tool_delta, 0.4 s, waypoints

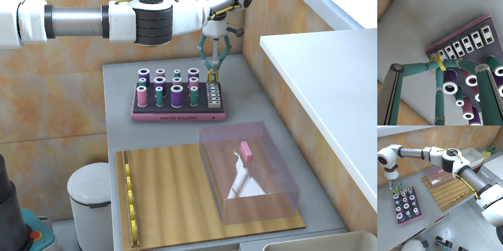R 85 743 1373, 0 99 16, -86 8 -50, 6, tips 0 -8 199, 11 6 200, -7 3 199. Base. Camera 1678, 0 58 82, 100 0 0

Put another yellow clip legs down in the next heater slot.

R503505504501494497494t500503499i492494497m504499498 B500500500
